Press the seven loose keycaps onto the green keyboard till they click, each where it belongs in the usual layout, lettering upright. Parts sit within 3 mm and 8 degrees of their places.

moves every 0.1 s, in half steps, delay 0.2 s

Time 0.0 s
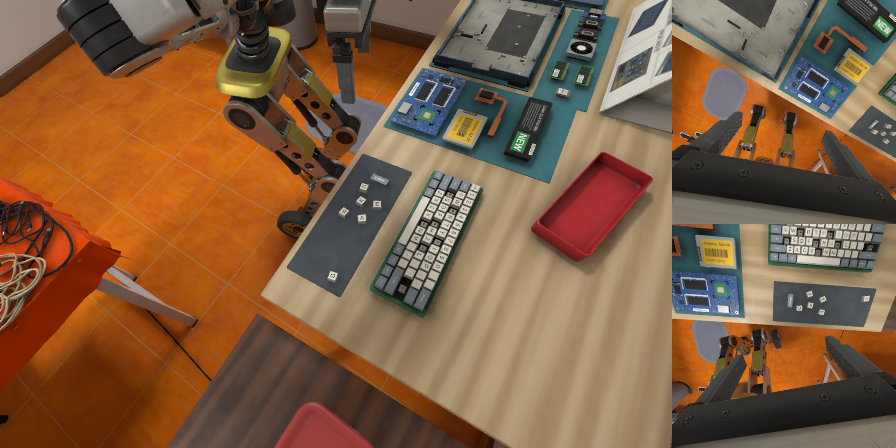C562 R497590365500600500476500403110e430551342 L538587440500600500477500403110e531545510

hold
B505500500
B518500500
B533500500
B539500500
B534500500
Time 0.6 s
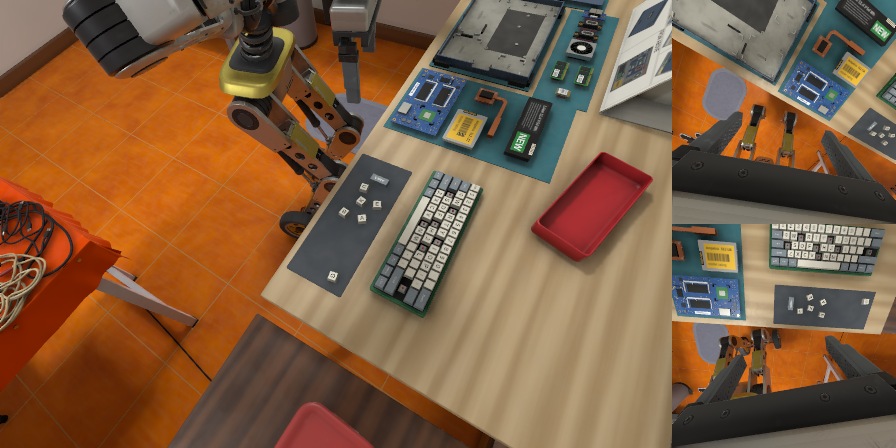C562 R499590364500600500476500403110e433551341 L540587439500600500477500403110e534545510

B519500500
hold
hold
hold
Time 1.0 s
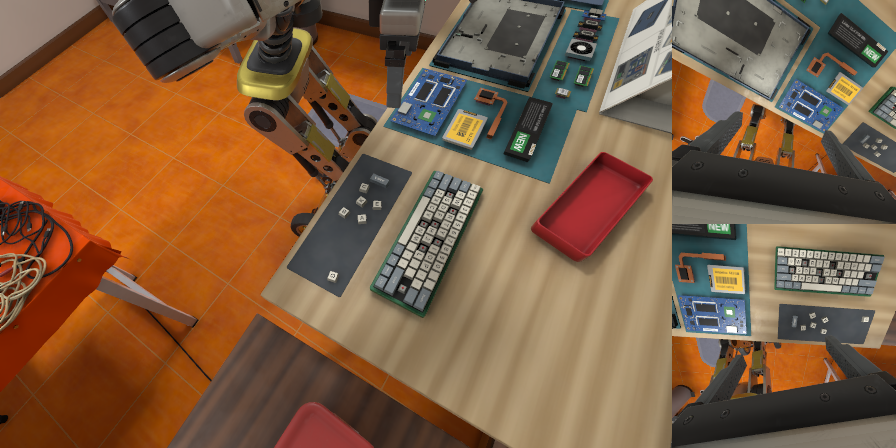C562 R514591361500600500476500403110e447551338 L555588435500600500477500403110e547545506

hold
hold
hold
R499518498500502500460
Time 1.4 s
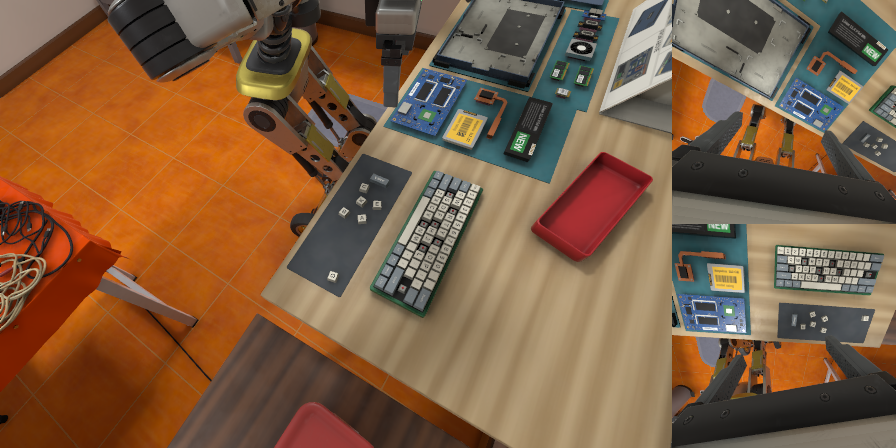C562 R513590361500600500476500403110e446551338 L554587436500600500477500403110e547545506

R496538495500506500460
R491564492500512500460
R489586488500516500460
R486604488500518500462
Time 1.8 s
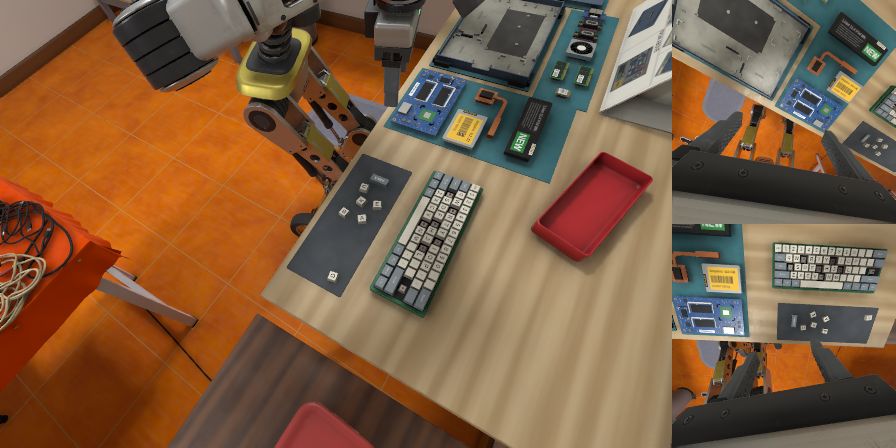C562 R513594360500600500475500403071e446553337 L554587436500600500477500403110e547545506

R485614486500518500500
R485618486500520500500
R486616488500520500500e488650507
R487602490500518500500e479600516
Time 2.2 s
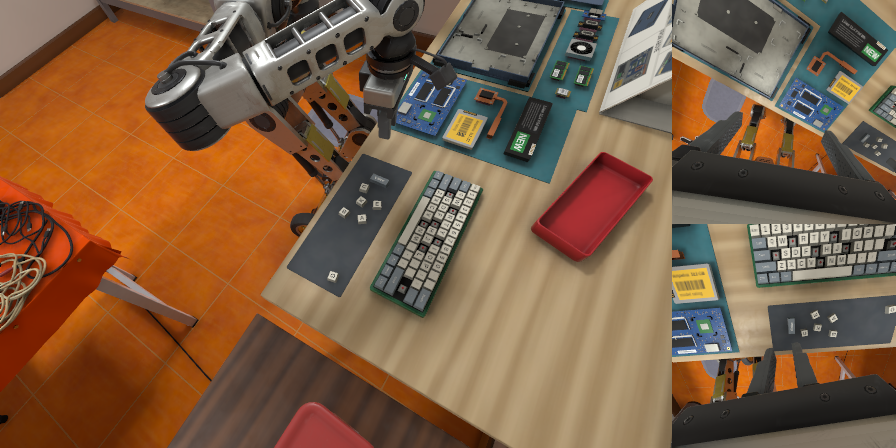C562 R509619357500600500461500408024e443573333 L554587436500600500477500403110e547545506

R487582490498514501500e474556515
R491558492497510500500e481532512
R496536495499506498500
R498518497
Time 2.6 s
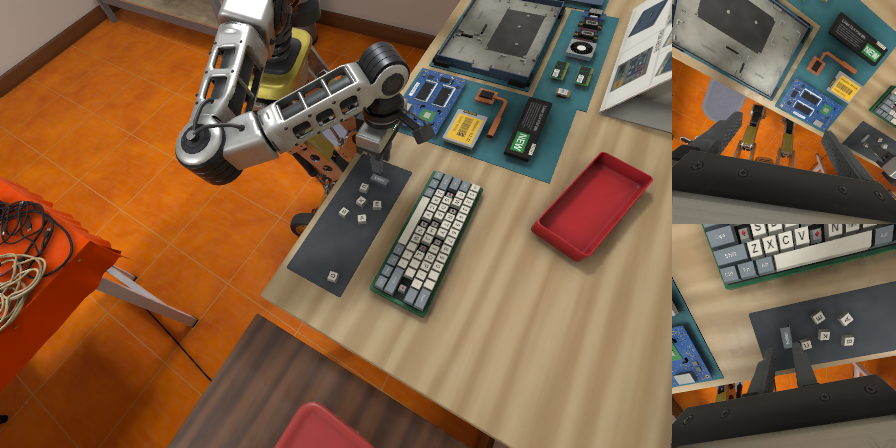C562 R507639355500600500450500413024e439596335 L554587436500600500477500403110e547545506

R499508498
R500504500
hold
hold
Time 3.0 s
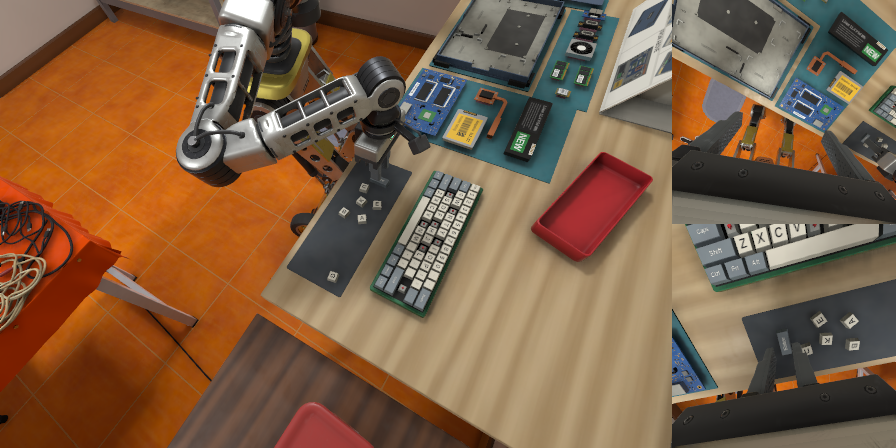C562 R506643355500600500448500414024e437599336 L554587436500600500477500403110e547545506

hold
R500520500500502500500
R499536498
R499536498
R500526500500500500497
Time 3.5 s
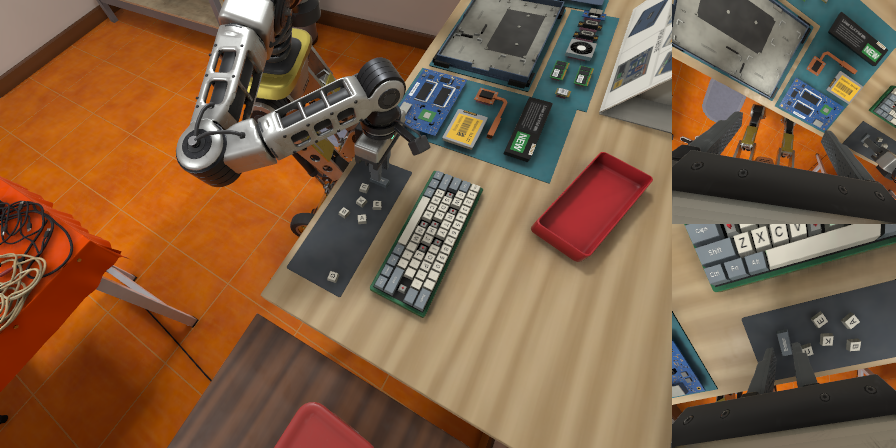C562 R506645355500600500448500415024e437600336 L554587436500600500477500403110e547545506

R500516500
R500508500
R500504500
hold
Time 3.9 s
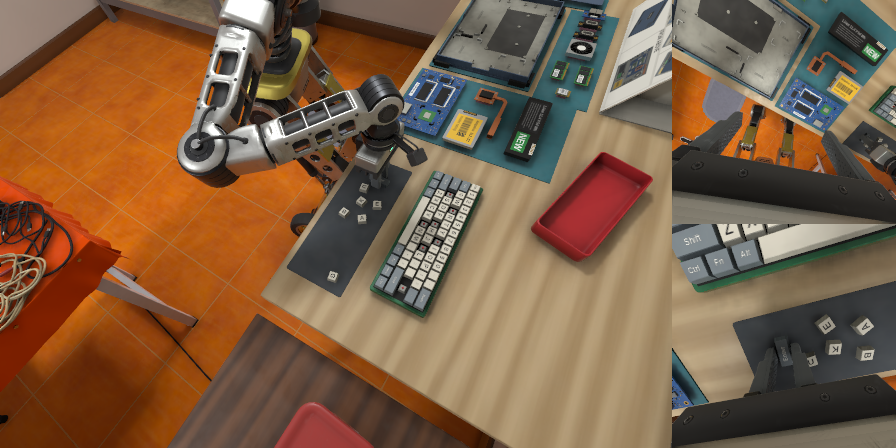C562 R506651354500600500448500415021e436601337 L554587436500600500477500403110e547545506

R500500500
R500500500500500500494
hold
hold
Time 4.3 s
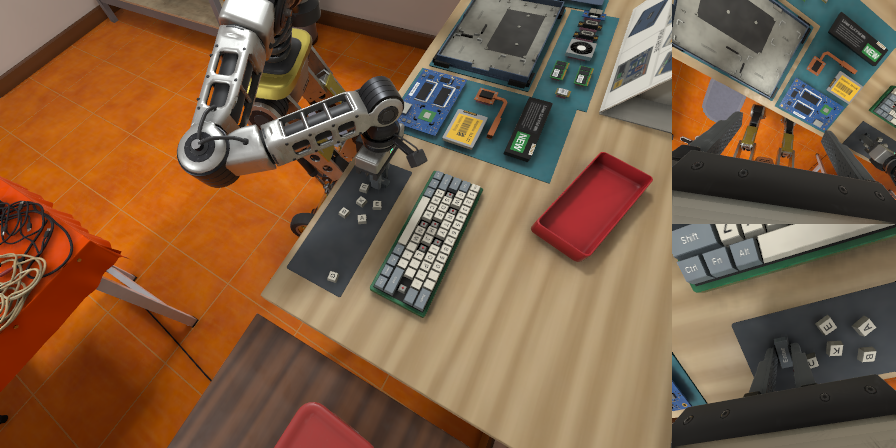C562 R506651354500600500448500415021e436601337 L554587436500600500477500403110e547545506

hold
R500500500500500500492
R500500500500500500492
R500500500500500500492
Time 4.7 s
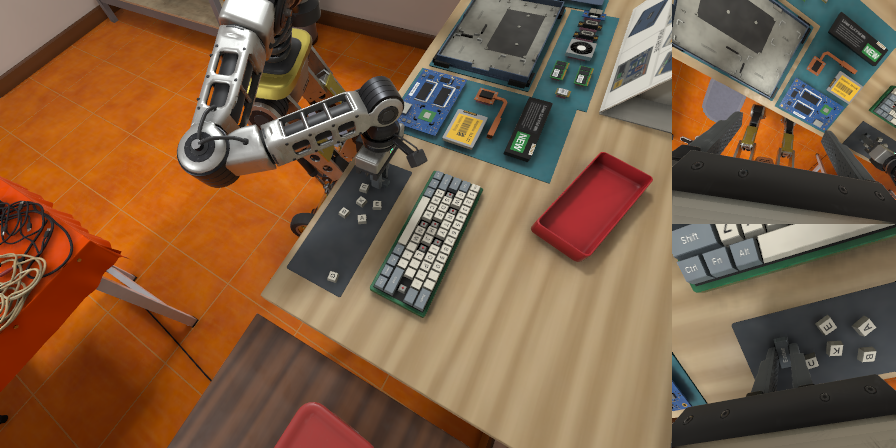C562 R506651355500600500448500415017e436601337 L554587436500600500477500403110e547545506

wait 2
R500482500
R500464497500502500500
R502456483500512500500
R503458465500526500500
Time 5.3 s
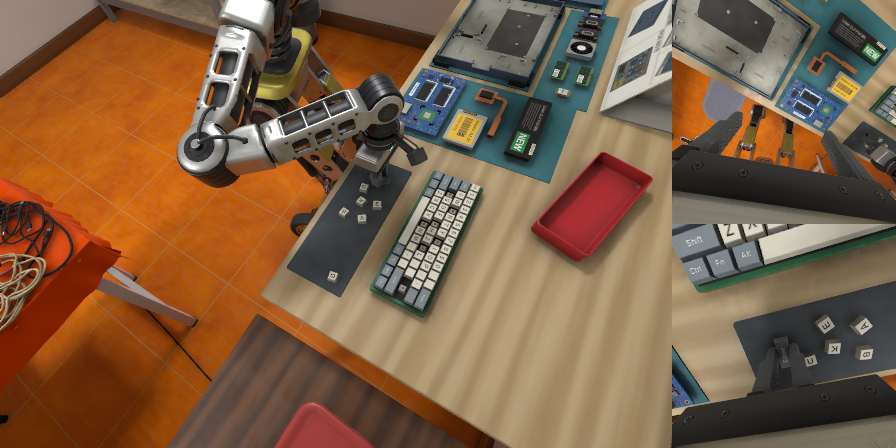C562 R506649354500600500447500415016e436601337 L554587436500600500477500403110e547545506

R505466441501544502500e502486496
R508476418501558502500e500476493
R511486402498570501500
R511496392497578500500
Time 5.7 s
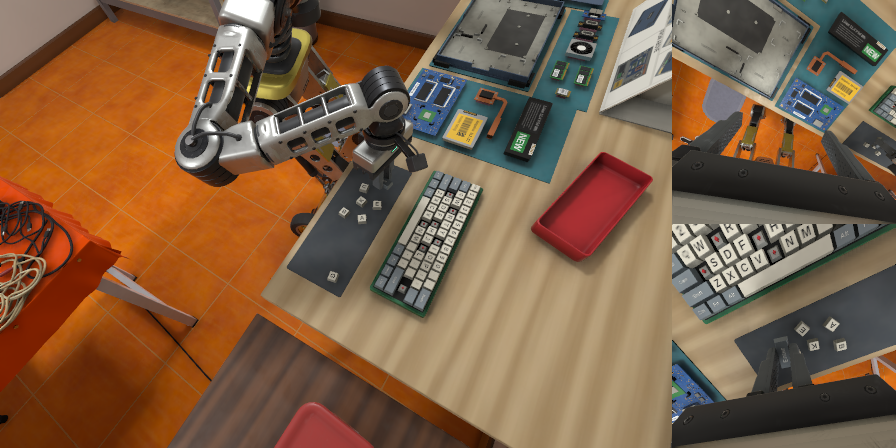C562 R507641347500600500432500426016e437599336 L554587436500600500477500403110e547545506

R511500389499582498500
R513500388500582500500
R514502392498578501500
R510502397498574501500e540374487
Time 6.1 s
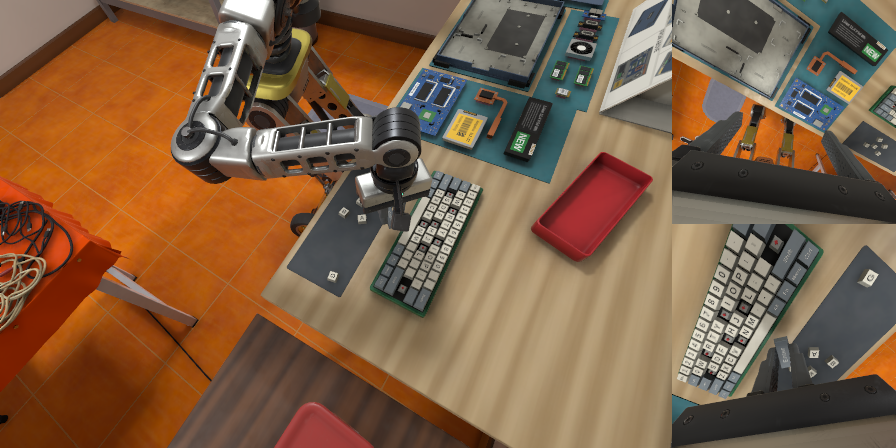C562 R510640322500600501402500481016e438594335 L554587436500600500477500403110e547545506

R508502404497568500500
R510504414497560500500
R510506437497544500500
R507506460499528498500
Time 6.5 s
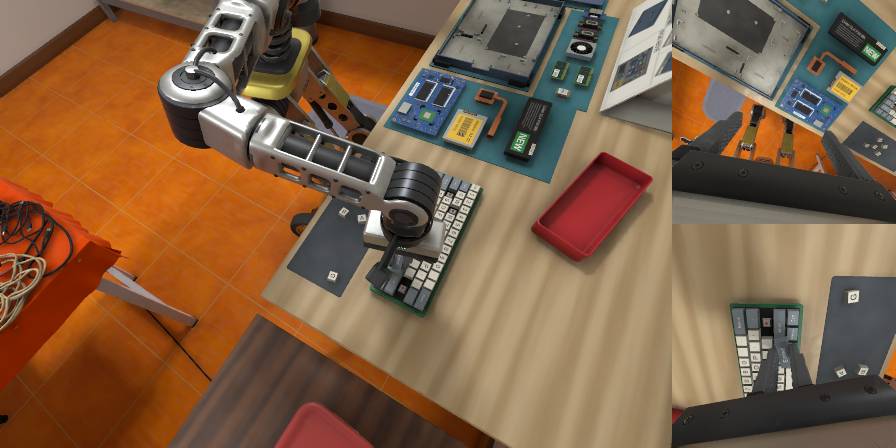C562 R511640303499600501404499528016e447572332 L554587436500600500477500403110e547545506

R503504480499514498500
R501504494
R502504499
R500504500500500500500
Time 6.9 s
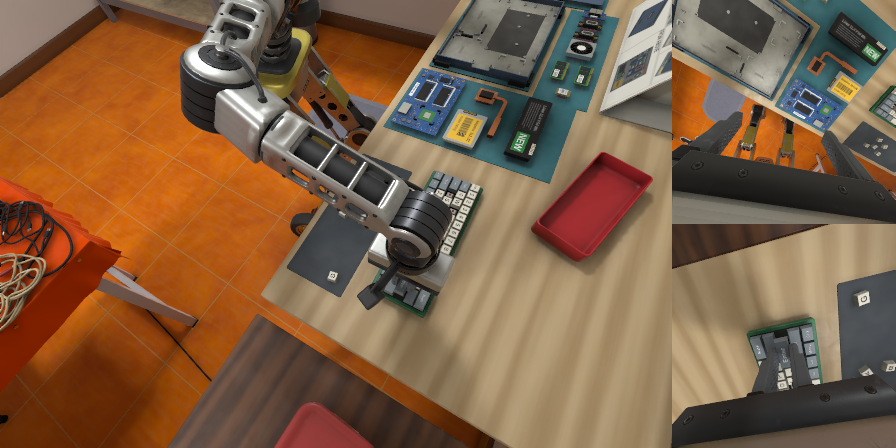C562 R513641293500600500414500551016e455566332 L554587436500600500477500403110e547545506

hold
hold
hold
R500508500
R500516500
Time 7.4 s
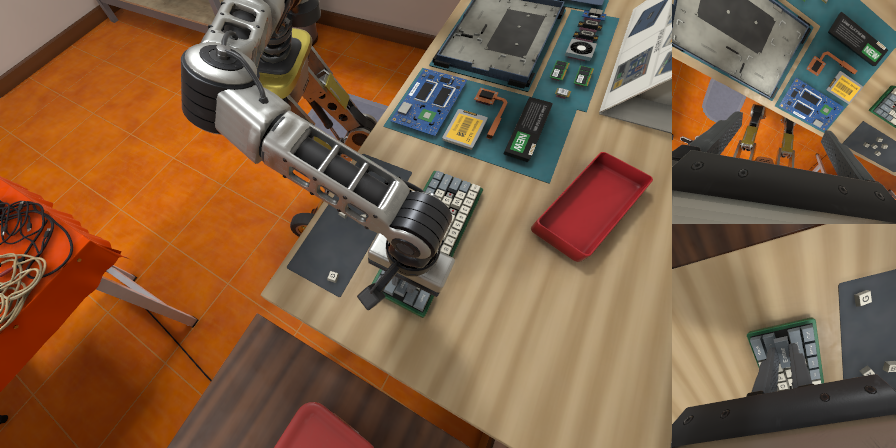C562 R513641293500600500414500551016e456566332 L554587436500600500477500403110e547545506

R499516498
R499512498
R500508500
R500504500500500500510
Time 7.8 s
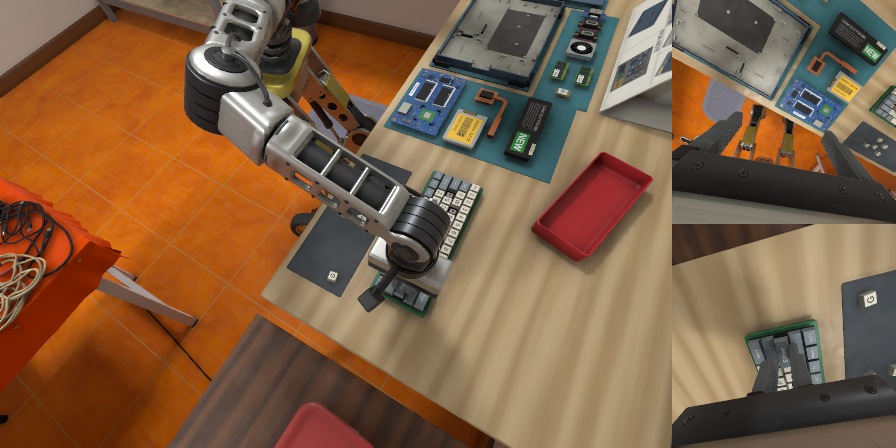C562 R513644293500600500414500551016e456567332 L554587436500600500477500403110e547545506

R500502500500500500505
hold
hold
hold
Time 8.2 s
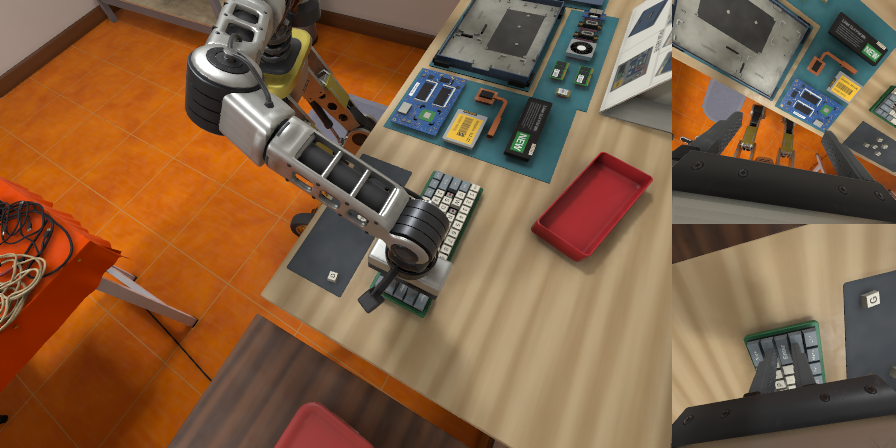C562 R513645293500600500414500551021e457567332 L554587436500600500477500403110e547545506

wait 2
R500494500
R500490500500500500479
hold
R500498500
hold
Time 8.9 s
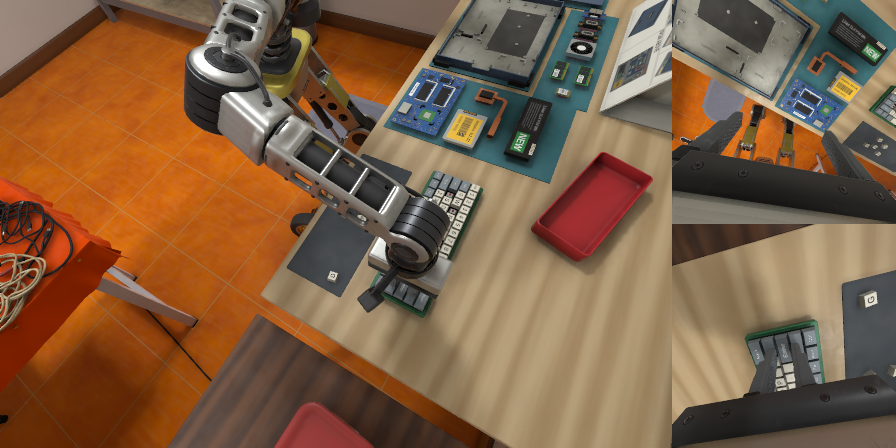C562 R513644293500600500414500551007e456567332 L554587436500600500477500403110e547545506

R500500500
R500508500
R500514500
R500518500
R500520500
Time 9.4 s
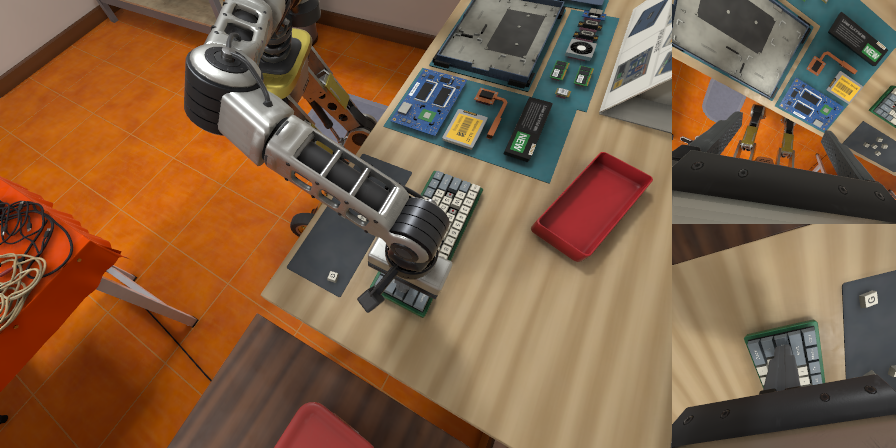C562 R513645293500600500414500551000e457567332 L554587436500600500477500403110e547545506

R500520500
R500520500
hold
hold
R500502500
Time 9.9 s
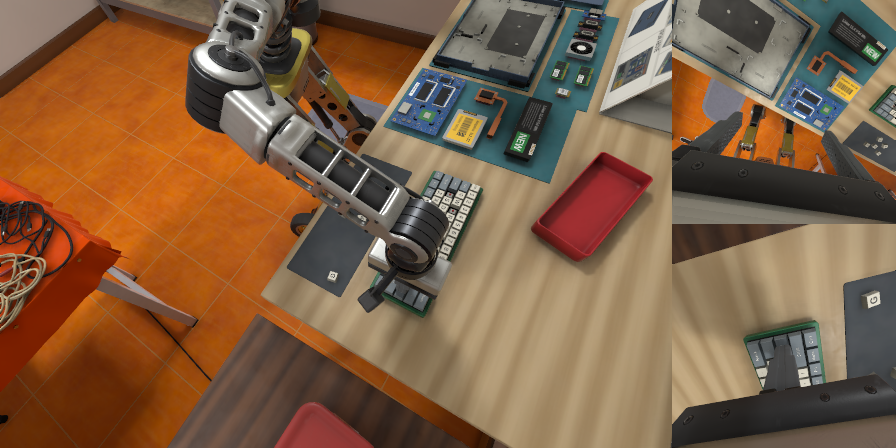C562 R513645293500600499414500551000e457567332 L553587436500600500477500403110e547545506

R496484501500500500524
R478474504500498500500
R458474511500494500500e429540499
R452488513502492499500e424586500
R460498513502492499500e439634506
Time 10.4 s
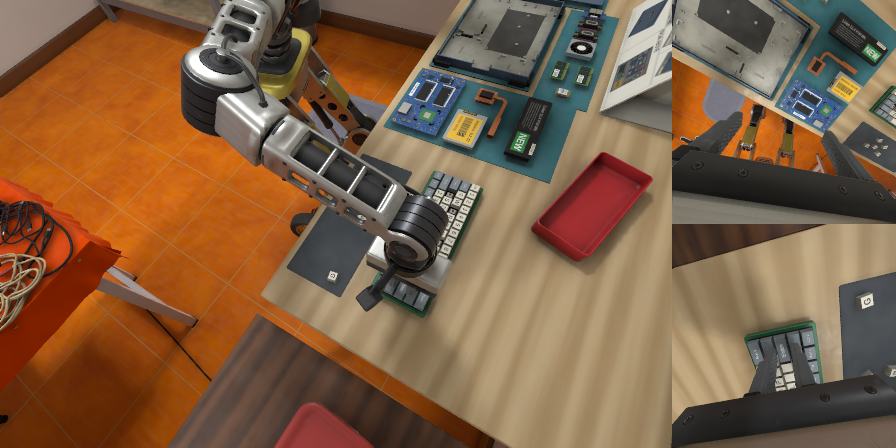C562 R512643293500600500414500551021e453567332 L554587436500600500477500403110e547545506

R462502513500494500500e461636515
R453502511500496503500e472596519
R453500511500494503500
R438502514500492503500
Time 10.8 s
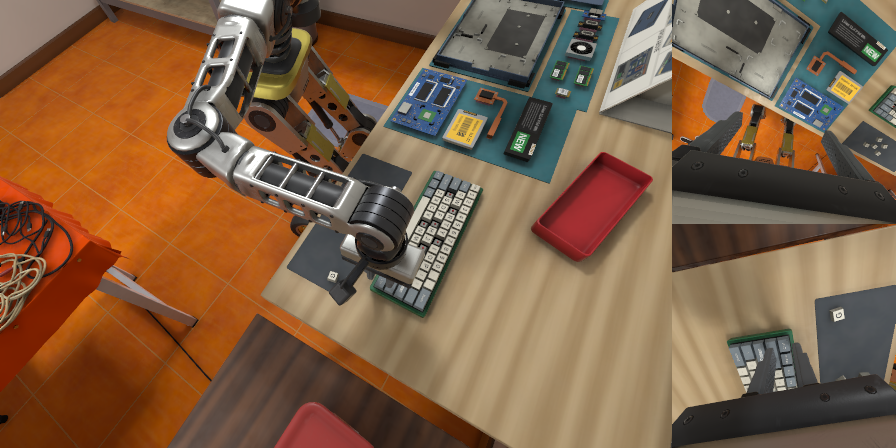C562 R503641296501600500411501546024e440591334 L554587436500600500477500403110e547545506

R417508520501490502500e440544533
R422510519500490500500e436522531
R444506512498492501500e451504522
R472506506e473494511
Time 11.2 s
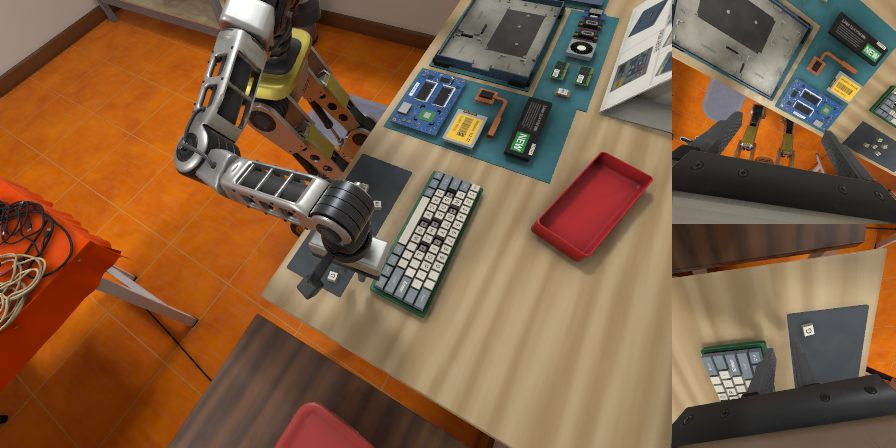C562 R489642299500600500409500540024e431604339 L554587436500600500477500403110e547545506

R490506503501498502500e488488501
R498504501
R500502500
hold
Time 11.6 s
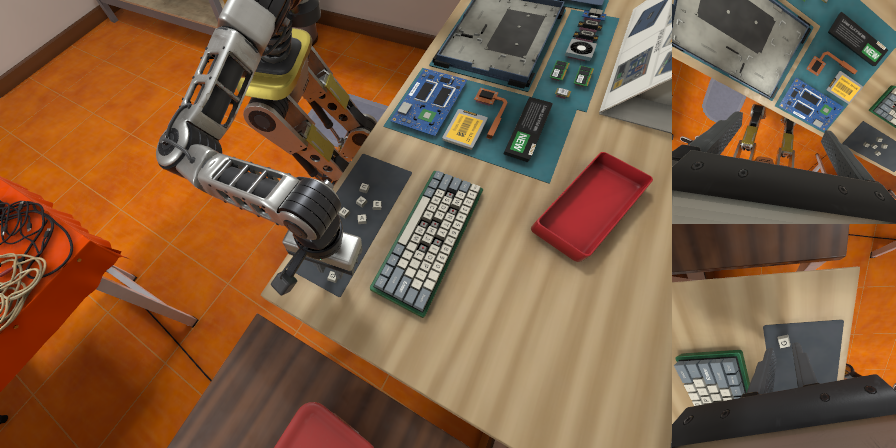C562 R481643301500600500407500537024e424604342 L554587436500600500477500403110e547545506

hold
R499518498500502500500
R499536498
R499538498500502500500
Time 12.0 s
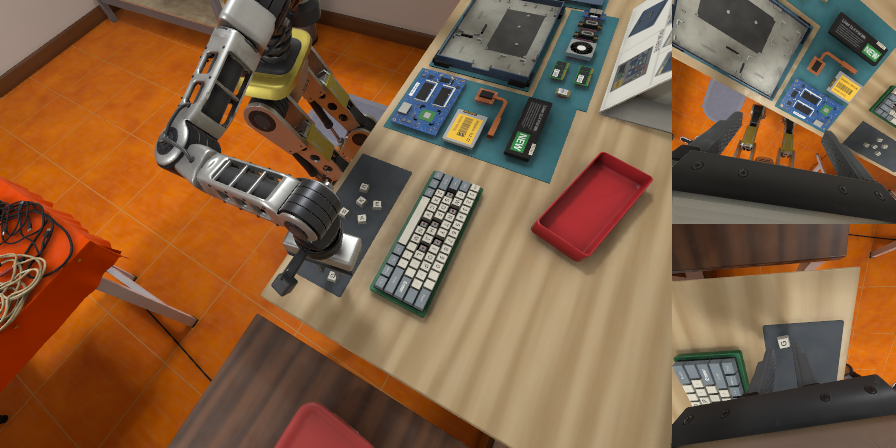C562 R481643301500600500407500537024e424603342 L554587436500600500477500403110e547545506

R500526500500502500497
R500516500
R502508499
R500504500
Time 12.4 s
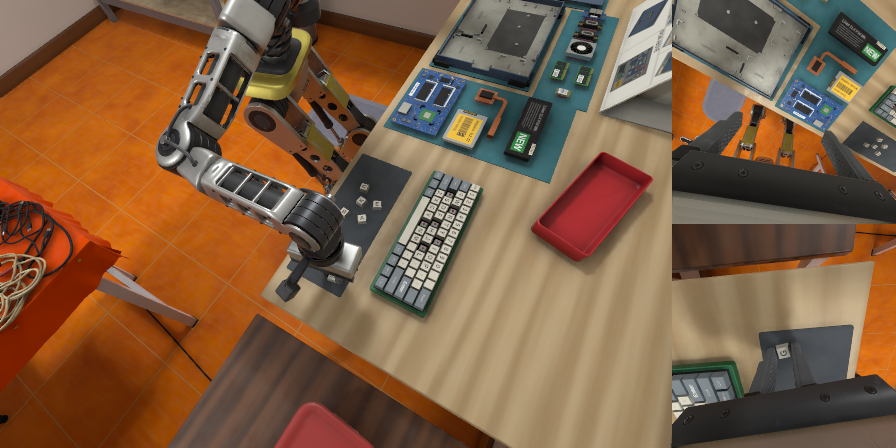C562 R481650301500600500408500538021e423605343 L554587436500600500477500403110e547545506

hold
R500500500500500500494
hold
R500502500500500500492
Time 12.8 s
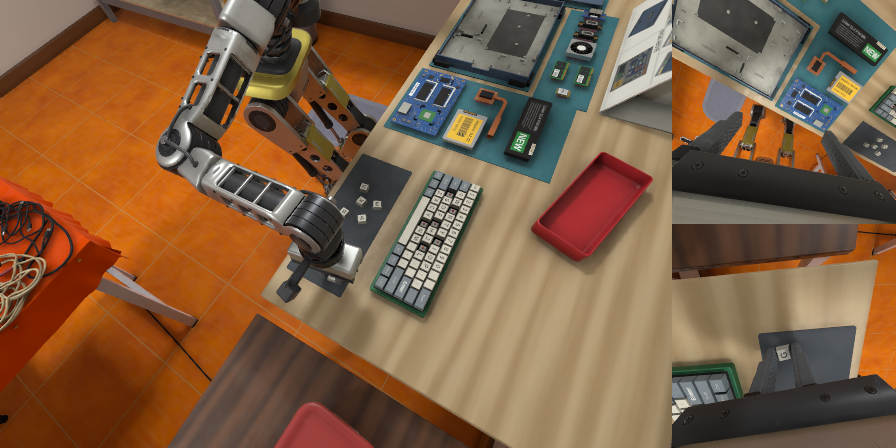C562 R481651301500600500408500538021e423605343 L554587436500600500477500403110e547545506

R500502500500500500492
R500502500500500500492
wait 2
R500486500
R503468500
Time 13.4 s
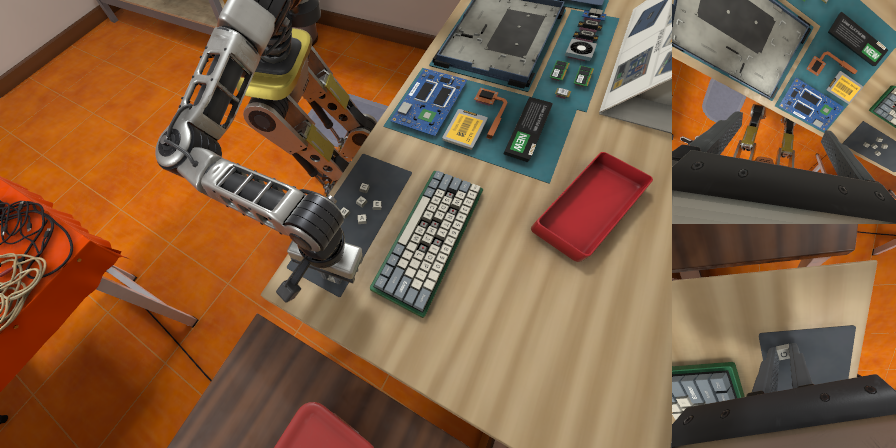C562 R481651301500600500408500538016e423605343 L554587436500600500477500403110e547545506

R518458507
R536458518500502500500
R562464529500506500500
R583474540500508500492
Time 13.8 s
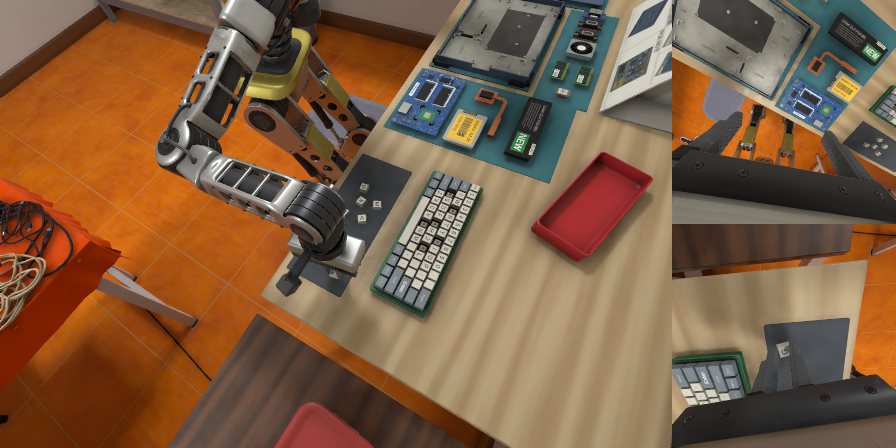C562 R483644302500600500408500539016e424604342 L554587436500600500477500403110e547545506

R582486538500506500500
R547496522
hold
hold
